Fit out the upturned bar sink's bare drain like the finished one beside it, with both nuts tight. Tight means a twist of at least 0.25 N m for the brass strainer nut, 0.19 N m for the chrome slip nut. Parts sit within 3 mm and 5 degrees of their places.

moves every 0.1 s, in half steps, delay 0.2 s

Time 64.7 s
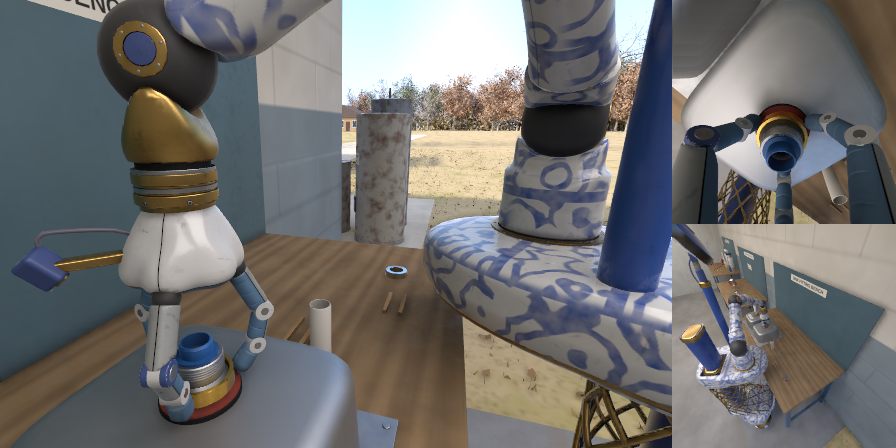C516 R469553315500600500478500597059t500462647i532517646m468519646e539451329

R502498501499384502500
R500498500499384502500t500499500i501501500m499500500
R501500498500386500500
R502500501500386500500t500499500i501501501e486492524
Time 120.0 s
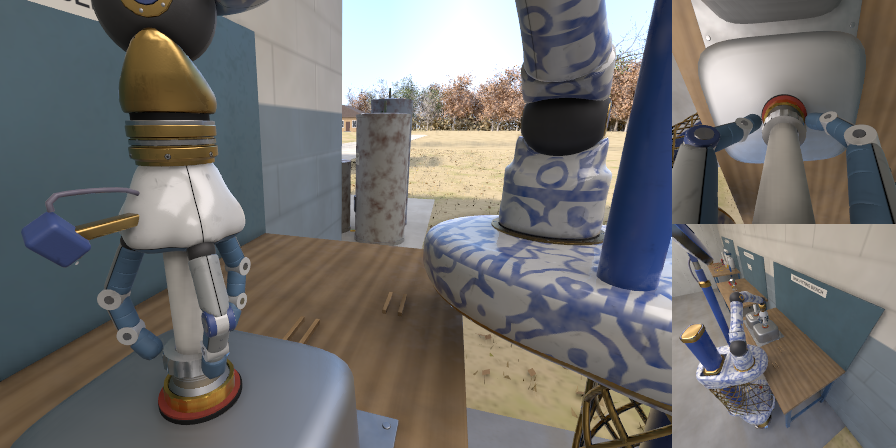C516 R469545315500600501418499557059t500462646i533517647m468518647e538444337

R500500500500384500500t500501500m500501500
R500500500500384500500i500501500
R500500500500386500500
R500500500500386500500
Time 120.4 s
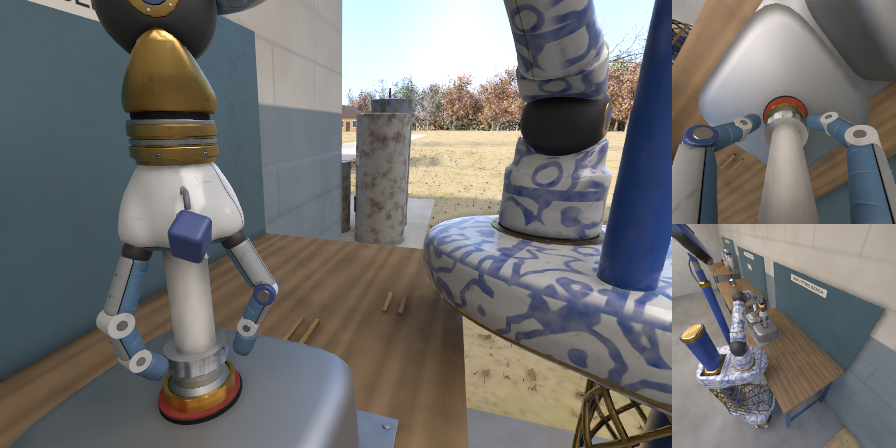C516 R469545315500600501403500476059t500463646i533518647m468518647e535442342

R499500502500384500500
R500500500500384500500e485500521
R500500500500384500500
R500500500500386500500
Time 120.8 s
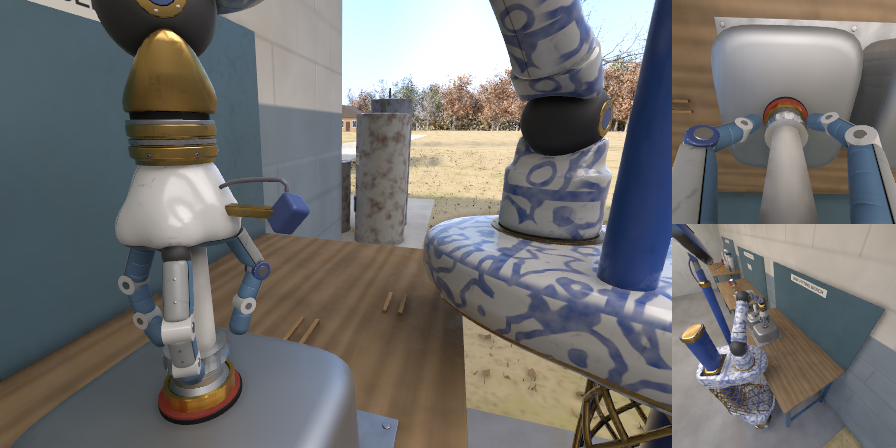C516 R469545315500600501452501412059t500463646i533519647m468518647e532441348

R499500502500386500500
R500500500498384499500
R501500498498384499500e485502521
R500500500500384500500
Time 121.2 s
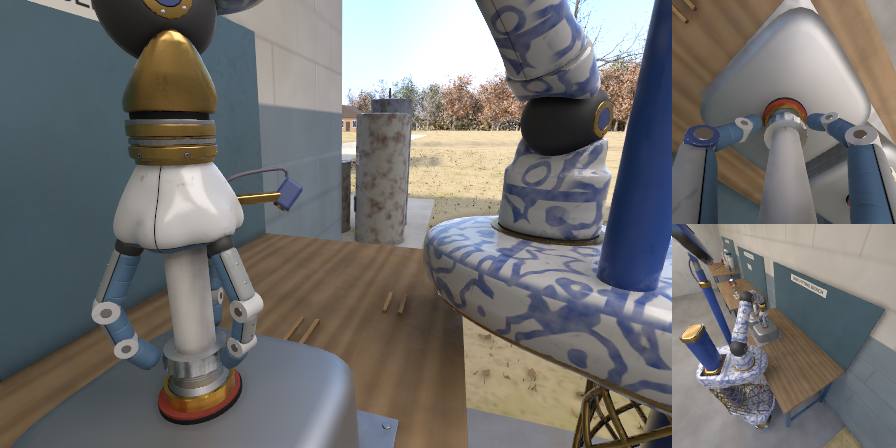C516 R469545315500600500523500403059t500463646i533519647m468518647e528441354

R501500498500384500500
R500500500500386500500t500502500i497499500m503498500
R500500500500386500500t500505500i495498500m505497500
R500500500499392502500
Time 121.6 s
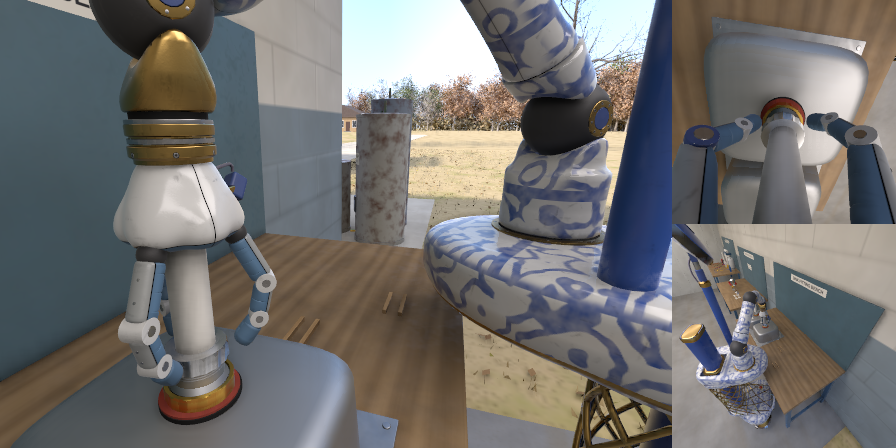C516 R469545315500600501592500461056t500464646i532518647m469518647e525442359

R500500500499430502500t500504500i495497500m505497500
R502500501500474500500t500499500i495497500m501500500
Rt500499500i495497500
R500500500t500503499i498498499m505498498
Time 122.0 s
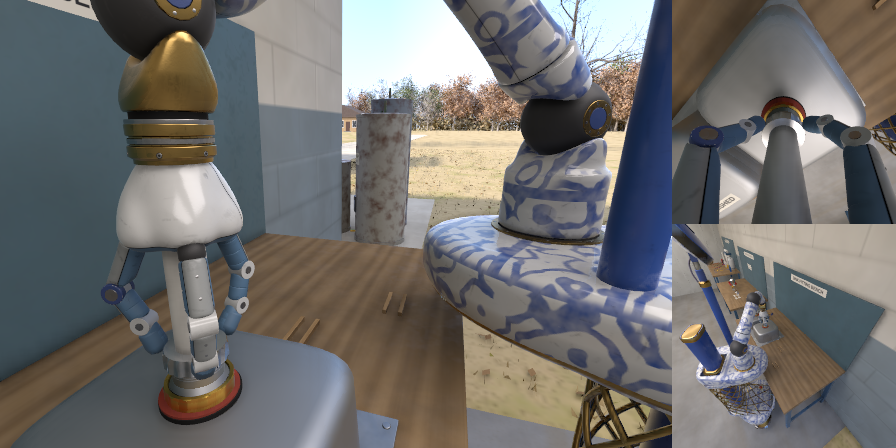C516 R469545315500600501600500501050t500467647i527516647m471516647e523443362

R500500500500508500500t500508498i494497497m509495497
R500500500500546500500
R500500500500588500500i494497498m508494498e516494477
R500500500500612500500
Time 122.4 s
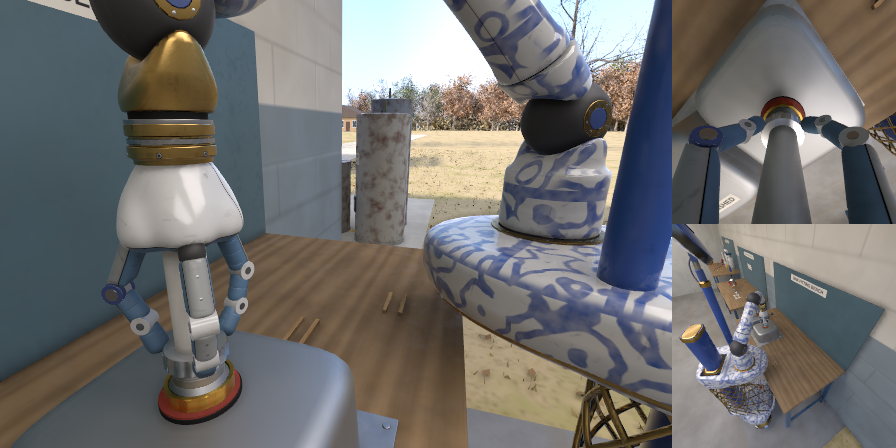C516 R469545315500600501599500488047t500468646i526515646m473516647e523443361

R499500502500616500500
R499500502500616500500i494497498m507493497
R499500502501616498500
R501502503501616498500
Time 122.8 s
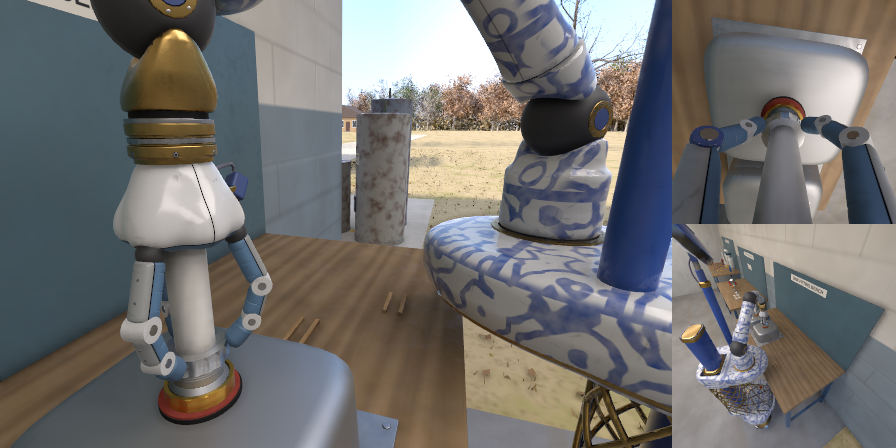C516 R469544315500600500560500420047t500468646i526515646m473517647e527442356

R501502503500616500500e518498469
R501502503500616500500
R501502503501616498500
R500502504501614498500
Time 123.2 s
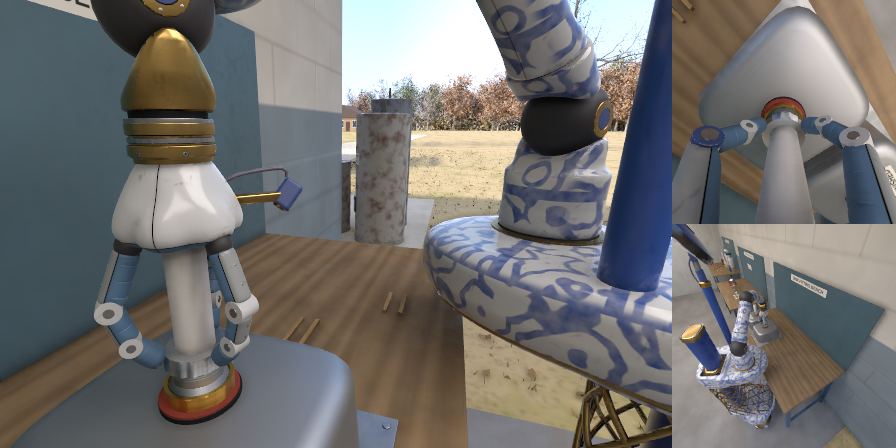C516 R469544315500600500480500402046t500469646i526515646m473516647e530441350

R501502503503614499500t500504499m506492498
R503502504503616499500
R503502504500616500500e518504469
R503502504500616500500i492497498
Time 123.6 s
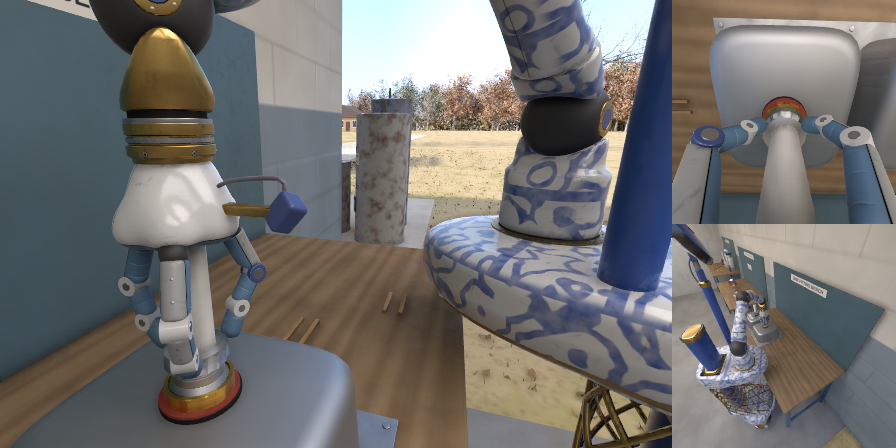C516 R469544315500600500409500458046t500470646i527515646m473516646e533442345

R503502504501616498500
R501504503501616498500
R501504503501616498500
R502504501502616501500m505496498
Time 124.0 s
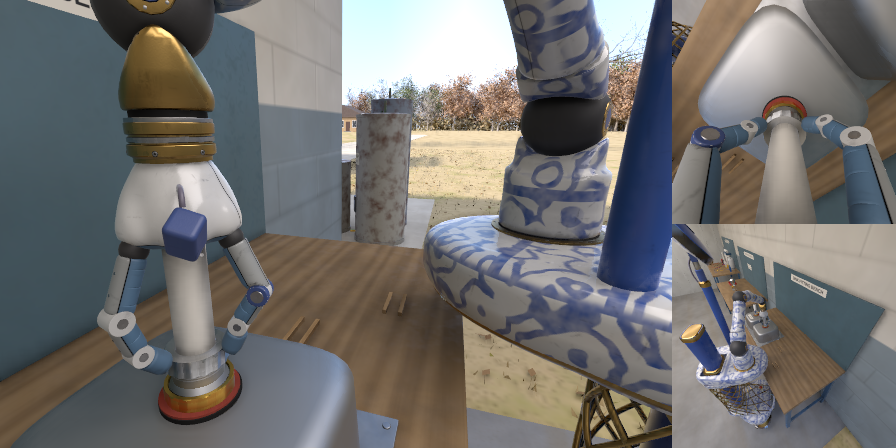C516 R469544315500600500408500539045t500469646i527515646m474513646e536443340

R502504501502616501500e518512469
R501504503500614500500m505498499
R501504503501614498500t500503499i493498498m504499499
R501504503501616498500t500501500i498499500m501499500
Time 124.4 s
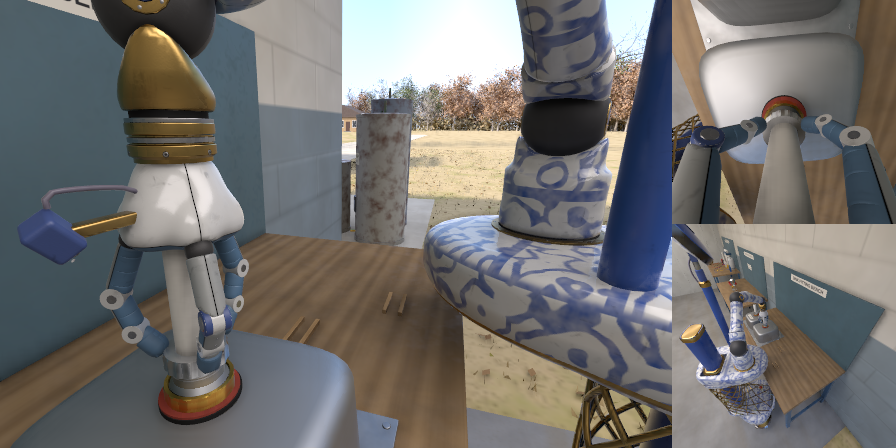C516 R469544315500600500457500590045t500469646i527515646m473513646e540445334

R501504503500602500500t500500499i501501500m499500500e514518471
R502504501500524500500t500499500i502501500
R502504501502438501500t500499500i502502500m499501500
R499502502500392500500t500498500i502501500m498501500
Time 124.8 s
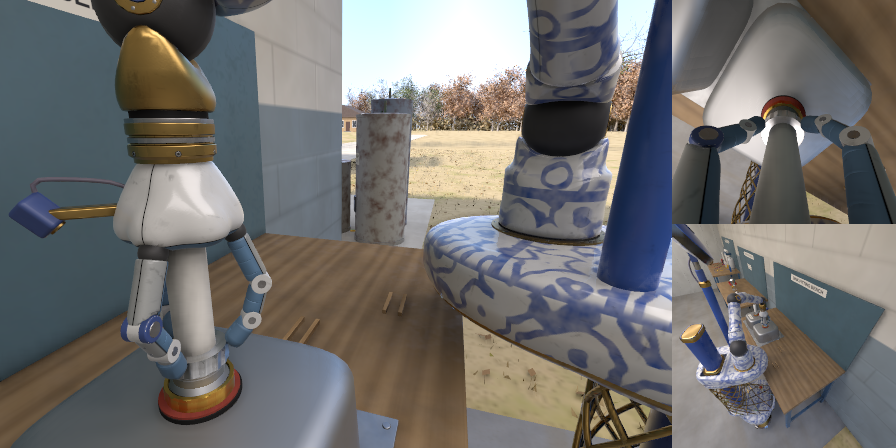C516 R469544315500600500507500600049t500467646i528516646m472513646e542448330

R502500501500384500500t500496500i503502500m497503500
R500500500500384500500i503502500m497502500
R502500501500384500500t500498500m497503500
R500500500500384500500m498503500e486492522
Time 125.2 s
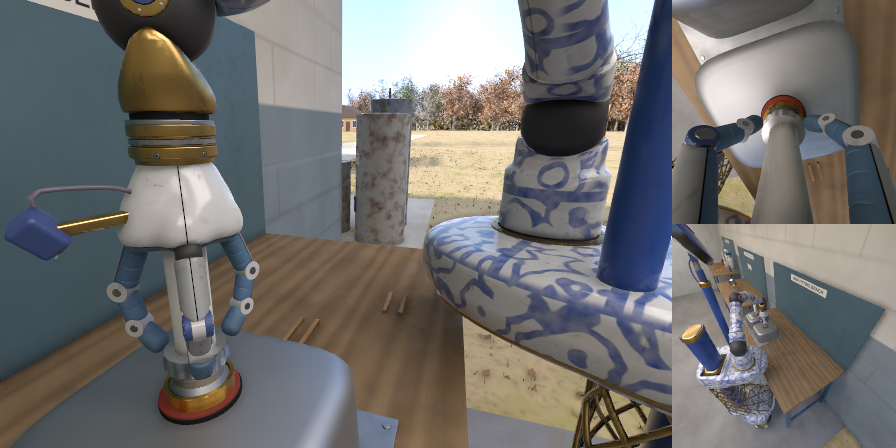C516 R469544315500600501431500573056t500463646i531518646m469515646e539445336

R500502500500384500500
R500500500500384500500
R499500502500384500500m500501500
R500500500500386500500
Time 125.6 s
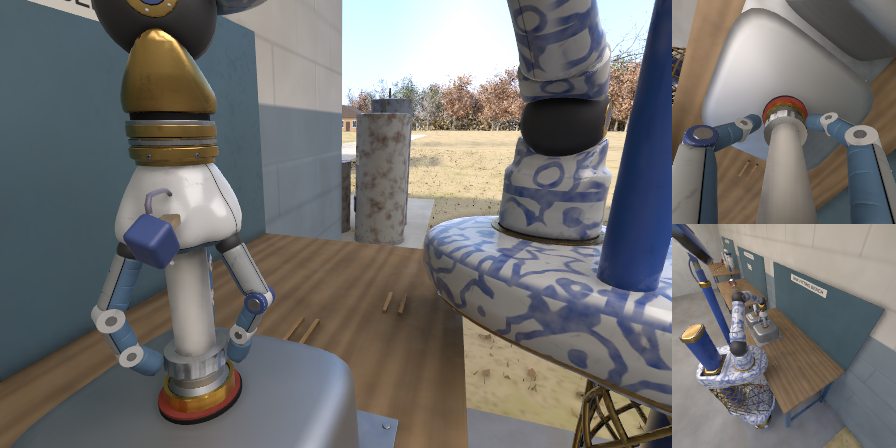C516 R469544315500600501400500508058t500463646i532518646m468518647e536443341

R500500500500386500500
R500500500500384500500e485498521
R500500500501384498500
R500500500501384498500
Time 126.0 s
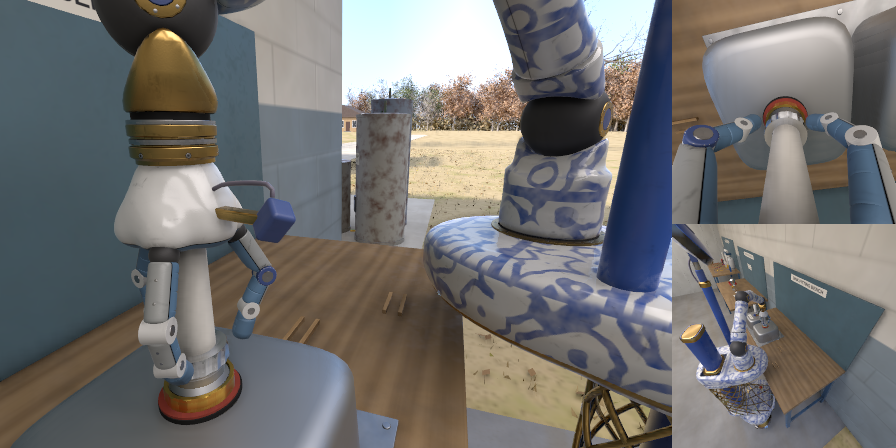C516 R469545315500600501427500431058t500463646i532518646m468518647e533442347

R500500500498386499500
R500500500498386499500
R500500500500384500500e486500522
R500500500500384500500
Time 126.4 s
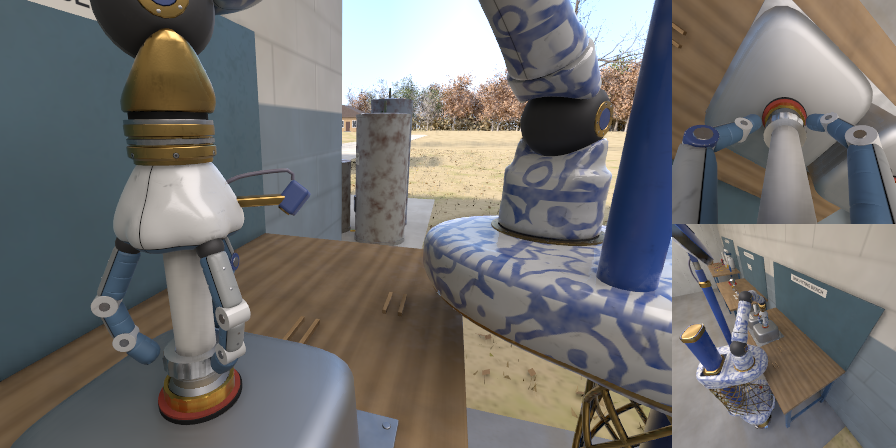C516 R469545315500600500502500400058t500463646i532518646m468518647e529442352

R500500500500384500500
R500500500500386500500
R500500500498386499500t500502500i498499500m502499500
R501500498498384499500t500504500i496498500m504498500e486504522
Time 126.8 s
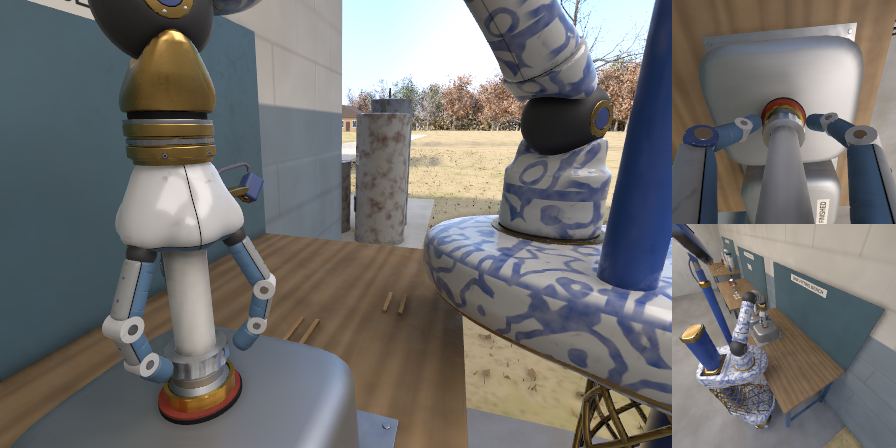C516 R469545315500600501582500442058t500463646i532518646m468518647e526442357

R500500500499392502500m504498500
R503500499499432502500t500504500i496498500m504498500
R502500501500474500500t500504500i496498500m504498500
Rt500499500i496498500m504498500
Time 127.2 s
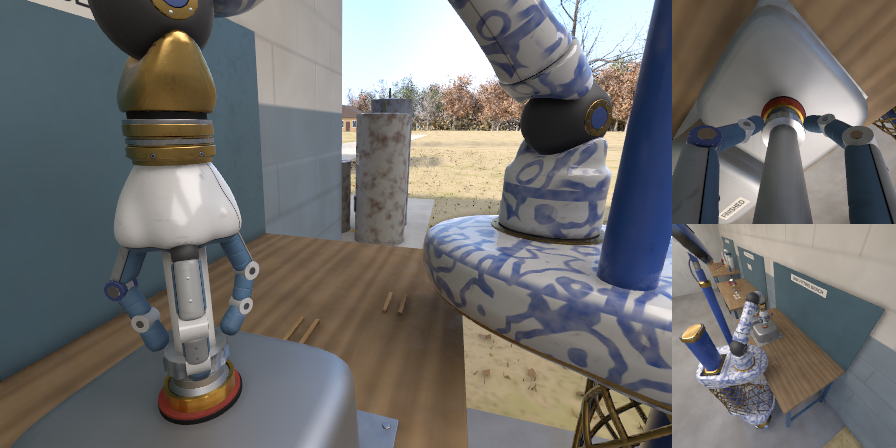C516 R469545315500600501600500500049t500467646i528516646m472516647e523443361

R500500500i496498500m500500499
R500500500500508500500t500502499i498499499m503498499
R500500500500546500500t500506499i494497498m507496498
R500500500500588500500t500507499i493496498m508495498
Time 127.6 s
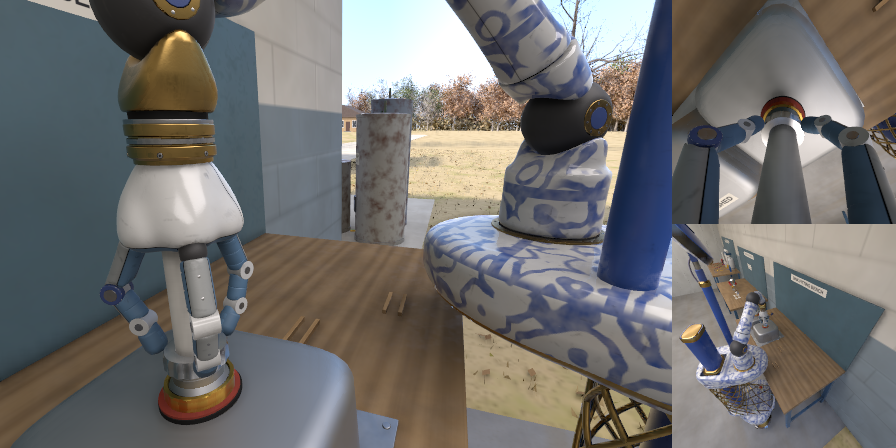C516 R469545315500600501600500499048t500466646i526515647m472516646e523443361

R499500502500612500500t500505499i493497498
R499500502500616500500
R499502502500616500500
R499502502501616498500
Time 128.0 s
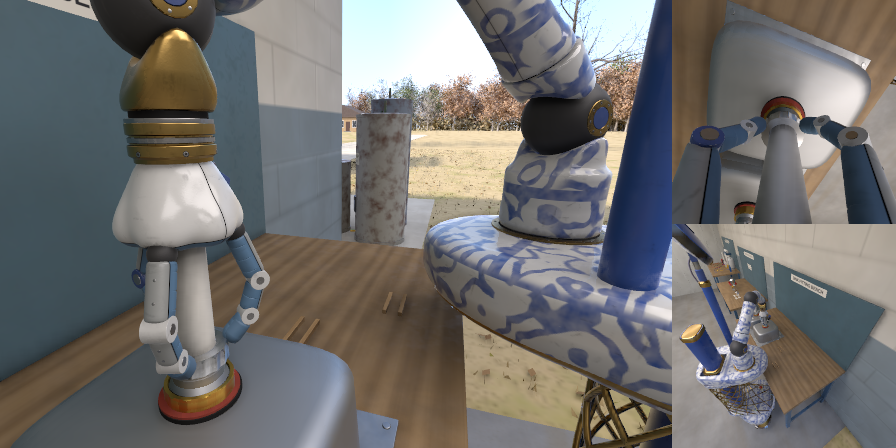C516 R469544315500600500575500434045t500469646i525514646m474516646e526442357

R499500502501616498500e518500469
R501502503500616500500
R501502503502616501500m506494498
R500502504503616499500
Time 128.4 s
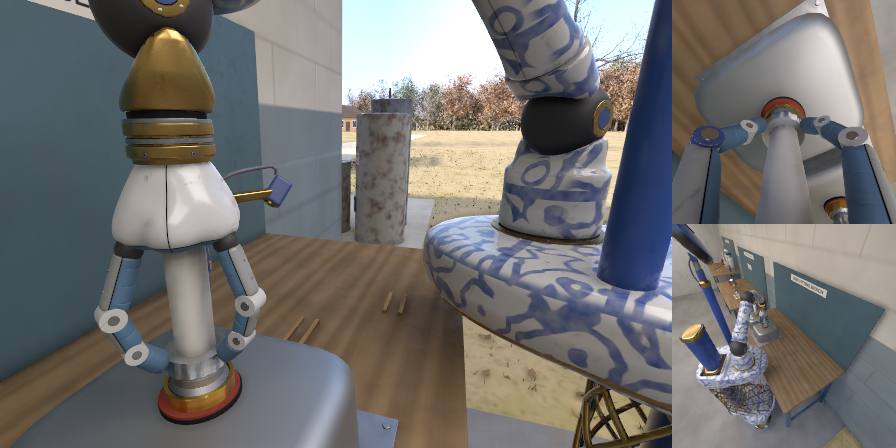C516 R469544315500600500491500400045t500469646i525515646m474517647e530441352

R500502504501616498500
R500502504500616500500i494497498m506493497
R500502504501616498500
R503502504501616498500i493498498e518506469
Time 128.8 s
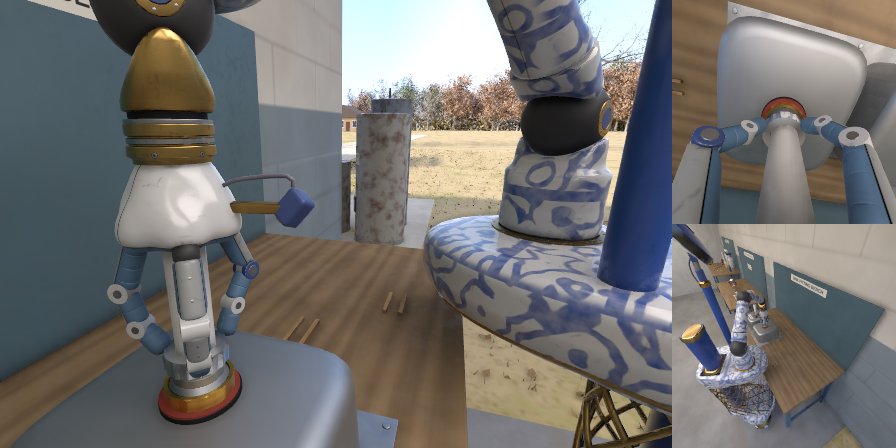C516 R469544315500600500427500432045t500470646i526515646m474517646e532442347

R503502504501614498500m505494498
R503502504502614501500i492498498
R501502503503616499500t500502500
R502502501501616498500
